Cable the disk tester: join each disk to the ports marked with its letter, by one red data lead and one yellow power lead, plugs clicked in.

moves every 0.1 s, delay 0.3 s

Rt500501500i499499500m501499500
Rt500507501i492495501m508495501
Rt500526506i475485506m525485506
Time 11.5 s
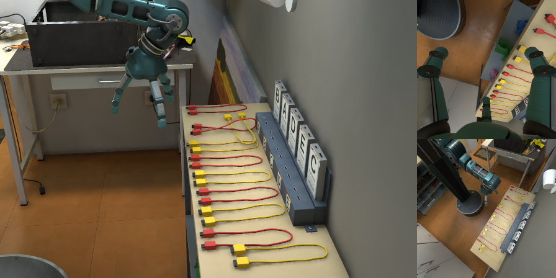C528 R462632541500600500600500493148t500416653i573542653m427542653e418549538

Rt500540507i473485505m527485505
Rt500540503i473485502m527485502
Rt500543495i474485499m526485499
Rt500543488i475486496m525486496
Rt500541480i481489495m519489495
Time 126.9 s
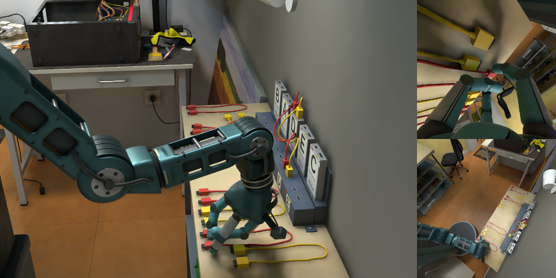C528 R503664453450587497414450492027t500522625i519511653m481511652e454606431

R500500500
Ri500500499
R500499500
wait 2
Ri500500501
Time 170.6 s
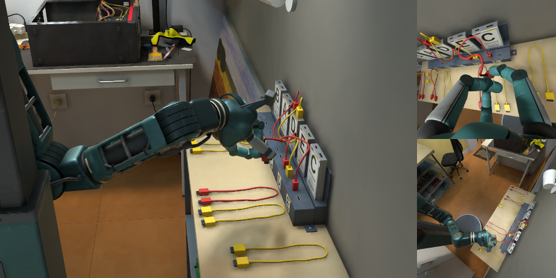C528 R526625479561572533465562429017t500522624i512507650m488507650e424620452

B560500501
B564500501
B566500501
B565500501
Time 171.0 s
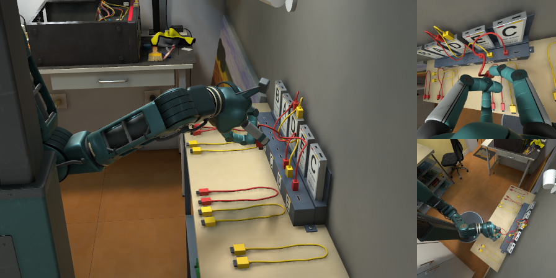C528 R524625497561572533466562429017t500522625i512507650m488507650e422620469

B561500501
B555500501
B546500501
B535500501
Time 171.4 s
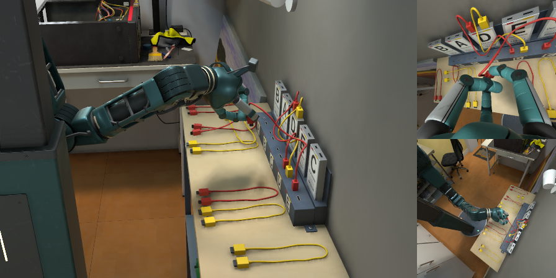C528 R522625525561572533466562429017t500522624i512507650m488507650e419620496

B522500501
R500500497501500500500 B510500500
hold
hold
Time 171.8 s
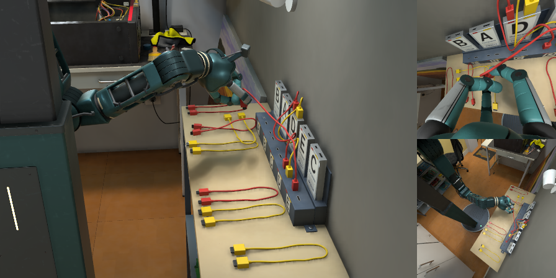C528 R519625545561572533466561429017t500522625i512507651m488507650e417620516

R500499499
hold
hold
hold
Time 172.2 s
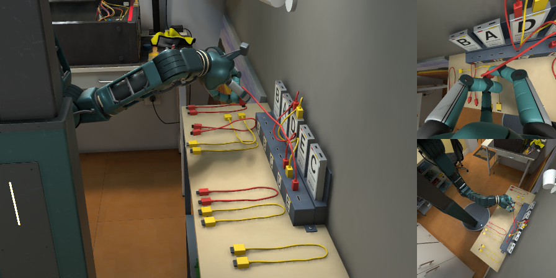C528 R519625547561572533466562429017t500522624i512507651m488507650e417620519

hold
hold
R499502494502504500500
R498503486504509500500
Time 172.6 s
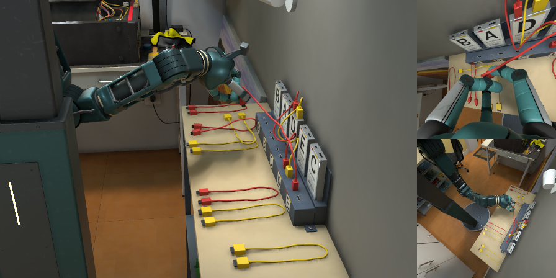C528 R519625547561572533466562429017t500522624i512507651m488507650e417620519

R501502473507513500500
R507498462508516500500
R518493457508517500500
R529489457508518500500
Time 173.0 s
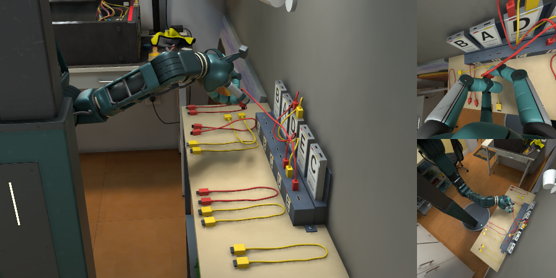C528 R519626545563571532462564433017t500522625i512507651m488507650e414620519

R538486462508518500500
R541486467509518500500
R542489473508518500500
R541493477508517500500
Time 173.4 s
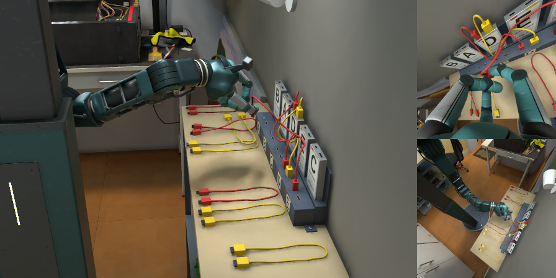C528 R526623527570567524448571453017t500522624i512507650m488507650e416620516

R536498484508517500500
R529502490508517500500
R519505496505512500500
R510505499503506500500
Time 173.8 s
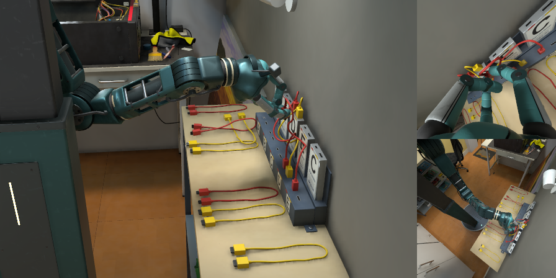C528 R543619515574565515439575476017t500522625i512507650m488507650e428616514

R503504501501503500500
hold
hold
R500500500
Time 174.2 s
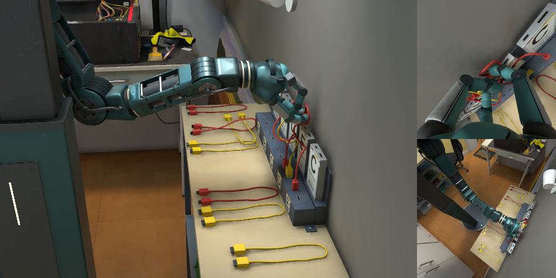C528 R552620511576565507436576494017t500522624i512507650m488507650e434614515

R500500500499500500500
R499502501492500501500
R498503502487501501500
R499504502490501501500
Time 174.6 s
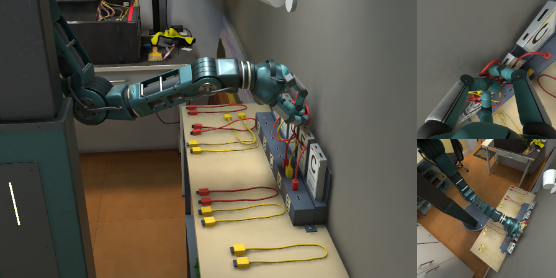C528 R552621511576564506436576495017t500522625i512507650m488507650e434614515

R500504501
R501504501501500501500
R501503502505500501500
R501504500511500501500
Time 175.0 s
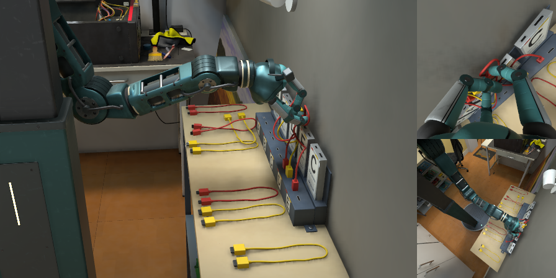C528 R552622512575566497435574485017t500522624i512507650m488507650e433614517

R501504498514500501500
R501505497
R500506498501500501500
R500508500497500501500
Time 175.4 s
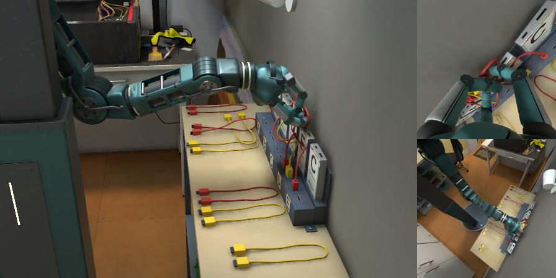C528 R552623512575566504434575493017t500522624i512507650m488507650e434614516

R501509501
R502511501
R503511500
R502511501
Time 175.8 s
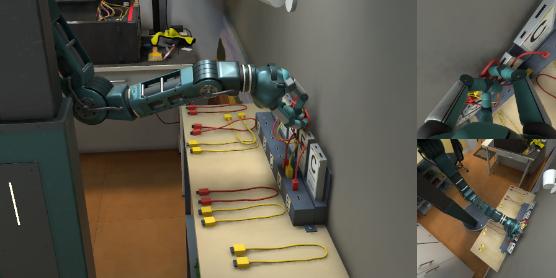C528 R552623511575566505434575495017t500522625i512507650m488507650e434614515

R501511501
R499509500
R497509500
hold
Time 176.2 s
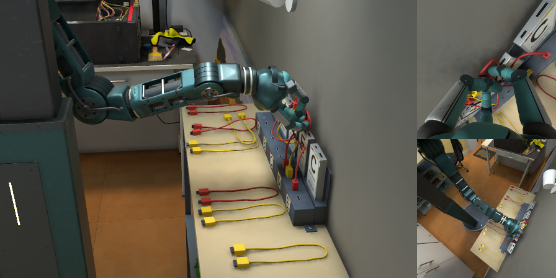C528 R553625511575566505434575495017t500522624i511507649m487507650e434614515

hold
R500509501
R502510501
R502510501
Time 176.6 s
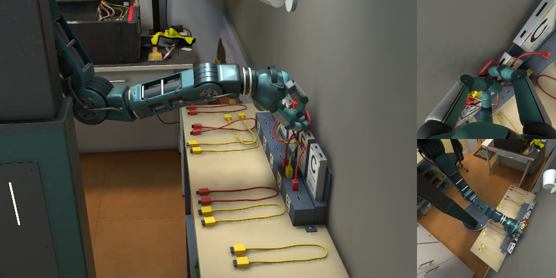C528 R553625511575566505435575495016t500522625i511507649m487507650e434614515

hold
R500510500
R497510500
hold
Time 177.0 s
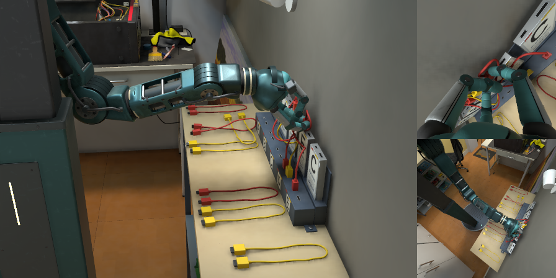C528 R553625511575566505435575495017t500522624i511507649m487507650e434614515

R498511500
R500511500
R502511501499499502500
R502511501
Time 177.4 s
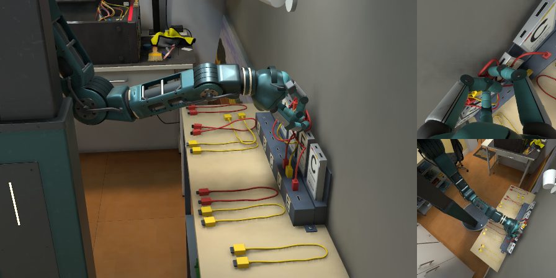C528 R553625511575565505435576495016t500522625i511507649m487507650e434614515

hold
R500511500
R499511500
R499508500
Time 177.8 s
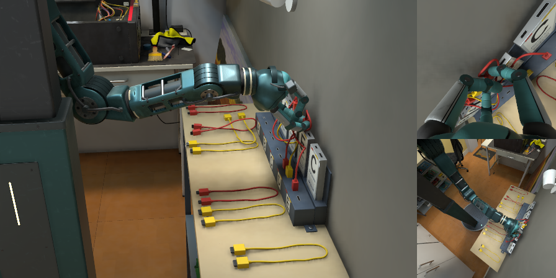C528 R553625511575566505435576494017t500522624i511507649m487507650e434614515

R499505500
R499502500
R499500500
R499500500
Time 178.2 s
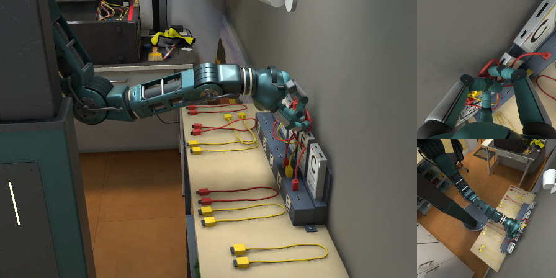C528 R553625511575566505434575494017t500522624i511507649m487507650e434614515

hold
hold
hold
Ri497498496m504498496
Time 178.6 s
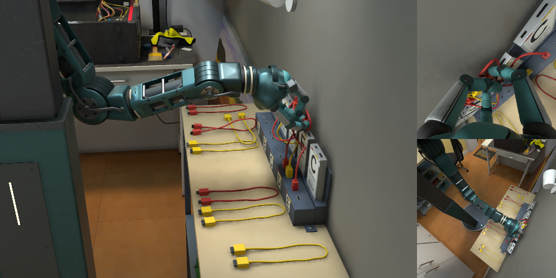C528 R553624511574567505434574494017t500522625i511507650m487507650e434614515

Ri511506498m489506498
hold
Ri511506497m489506497
R499499500i508505502m493504502
Ri503502504m499501504
Ri499499505m502499505
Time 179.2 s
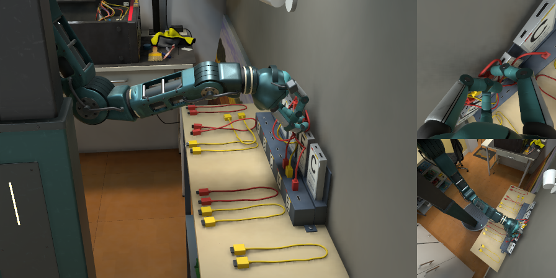C528 R553625511574567505433574494027t500522624i518510647m481511648e434614515

hold
Ri498499502
hold
hold
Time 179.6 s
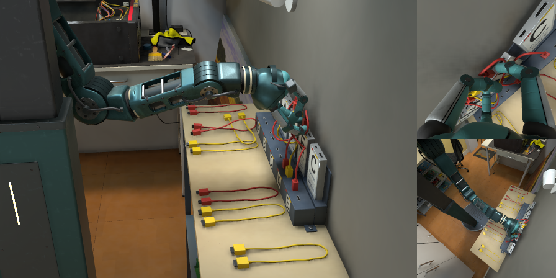C528 R552624511574567505433574494035t500522624i524514650m475514651e434614515

R496499500
R491498498
R484498494499500505500
R478498490499500510500
R473501485499499515500
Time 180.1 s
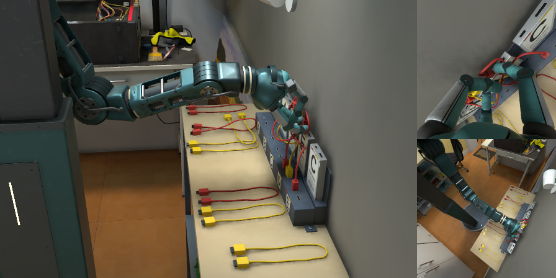C528 R552624511574567505434574494032t500522625i522513652m478513652e434614515

R472505481498499518500
R474508479498499520500
R476510479498498521500
R477511478498498521500
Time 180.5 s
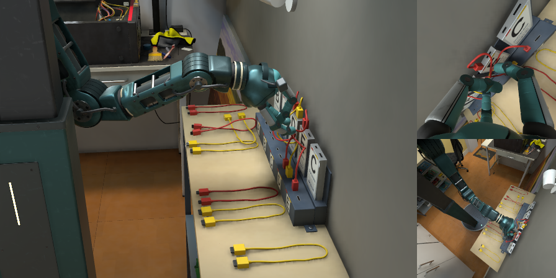C528 R543624508565576505425565493032t500522624i522513652m478513652e431615514

R477513477497498520500
R477515477497499520500
R478515477498499520500
R479516476498498521500
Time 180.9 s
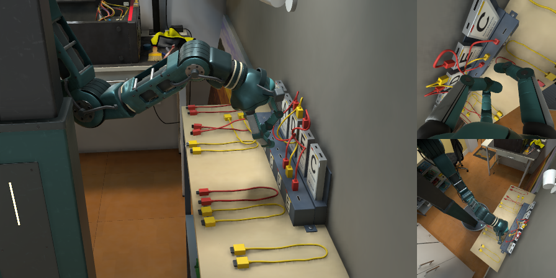C528 R532629499541591504409541489032t500522625i522513652m478513652e435613510

R480518477498498520500
R480519477497499520500
R480520478497499520500
R481522479498498520500
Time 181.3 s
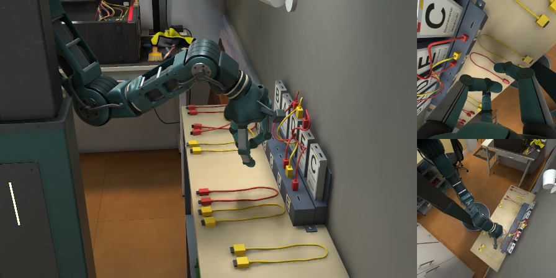C528 R521635489513599502402513486032t500522624i522513652m478513652e440609505

R481524480498498520500
R483525482497499520500
R485526484497499520500
R490524489498499519500
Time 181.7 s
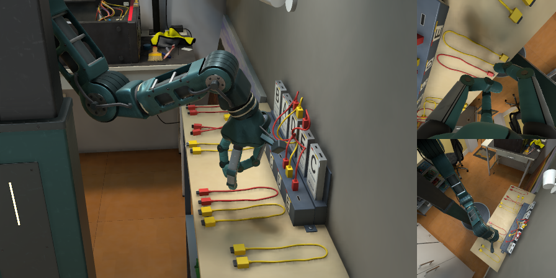C528 R512644479483599499403483484032t500522624i522513652m478513652e446605501

R494521493498498518500
R497516498498498514500
R498511500499499509500
hold
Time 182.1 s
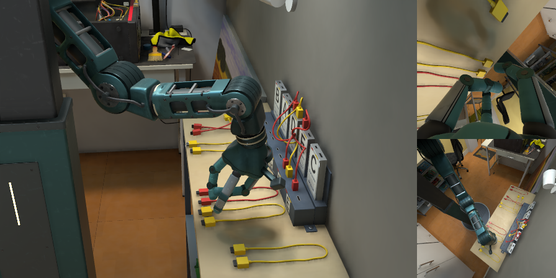C528 R505655473455589496412455484032t500522625i522513652m478513652e454597497

hold
hold
hold
R499507502497501499500
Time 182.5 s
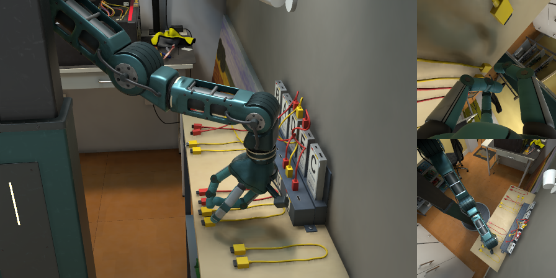C528 R503659472443582494420443483032t500522624i522513652m478513652e462588495

R499513503495501499500
R498514502
R500510501
R500507500
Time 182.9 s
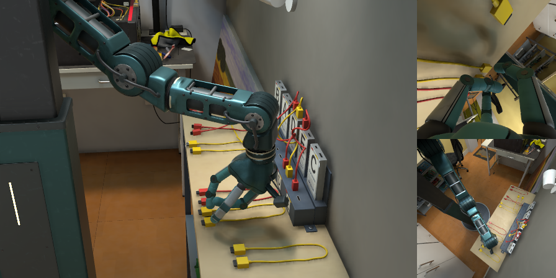C528 R503660472444582493419443484032t500522625i522513652m478513652e461589496

R500505500
hold
hold
hold
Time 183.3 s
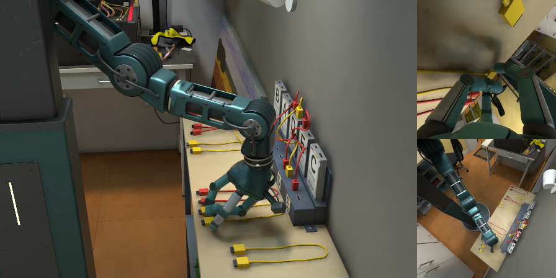C528 R503665473444582490419443486032t500522624i522513652m478513652e461589497

R500500500
hold
hold
Ri490494500m509495500
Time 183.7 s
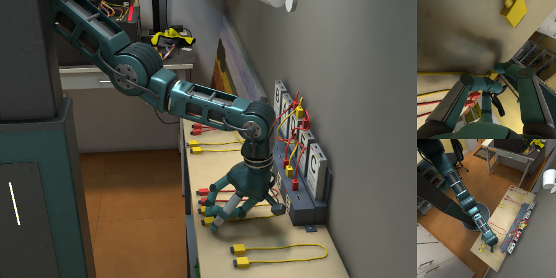C528 R503665473444582491419443486032t500522624i522513652m478513652e462589497

Ri480488491m519489493
Ri478487487m521488489
Ri478487486m522487486
Ri478488486
Ri479488485
hold
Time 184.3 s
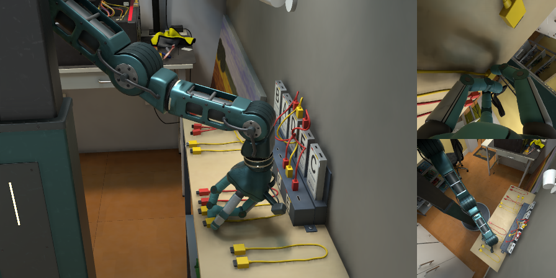C528 R503665473444582490419443486022t500522625i515509651m484509652e462588497

hold
Ri479488486
Rm522487486
hold
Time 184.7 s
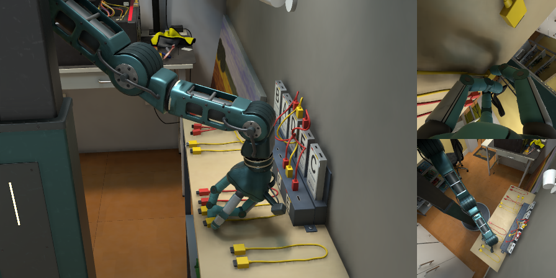C528 R503665473444582491419443486021t500522624i515508650m484509651e462588497

hold
R500496500
R500491500499501499500
R500483500500500495500
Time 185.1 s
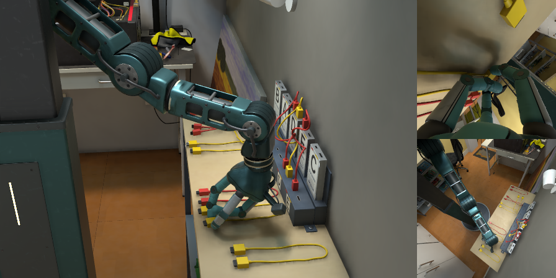C528 R503665473444582491419443486021t500522625i515508650m484509651e462588497

R499477500500500491500
R498472501501500488500
R498465502501500485500
R498460502501499482500
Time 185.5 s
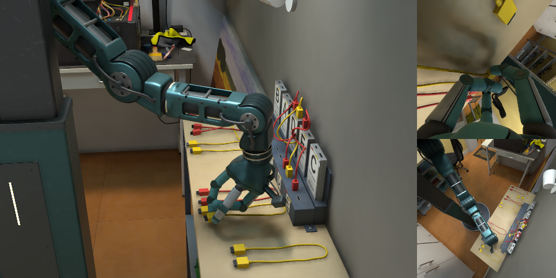C528 R503660473448585490416447486021t500522624i515508650m484509651e458593498

R498459502501499481500
R498459503501499481500
R499459504501500481500
R499459505502500481500
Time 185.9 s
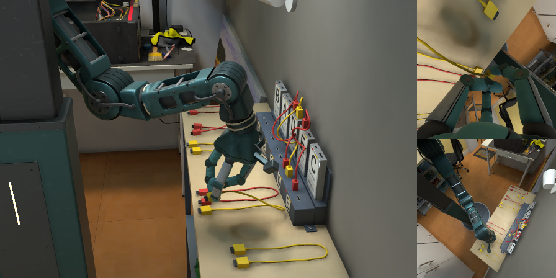C528 R503646474470595491406468485021t500522624i515508650m484509651e447604500

R500460506502499481500
R500461507501499481500
R501461509501499481500
R501462511502499481500
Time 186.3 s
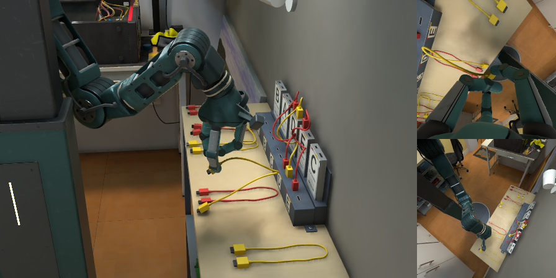C528 R504629475498600492401497484021t500522625i515508650m484509651e439609500

R502464513502499481500
R504466515502499482500
R505468518501499481500
R506470521501499481500
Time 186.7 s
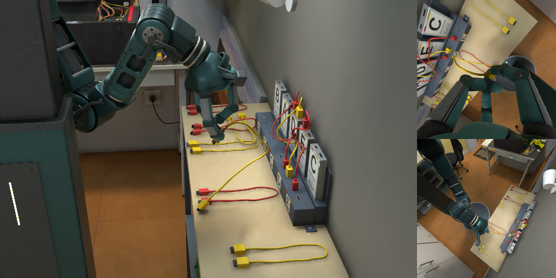C528 R505614479523597493404521483021t500522624i515508650m484509651e435611500

R507473524501498481500
R508474525501498482500
R508475522504499483500
R507477518507500484500
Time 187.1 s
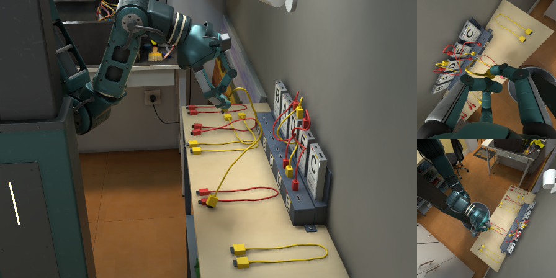C528 R508599488551586495415550482021t500522625i515508650m484509651e432613503

R504480513510501484500
R502484508510501485500
R500490504509501487500
R499494502506501491500
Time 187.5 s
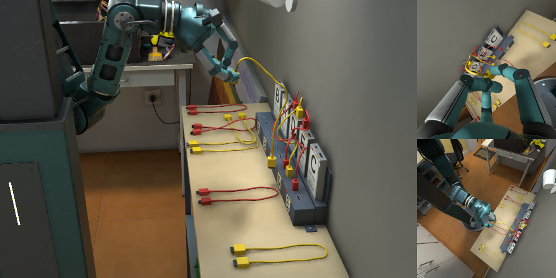C528 R512588497571571501430570485021t500522624i515508650m484509651e428616507

R499498501503501495500
hold
hold
hold
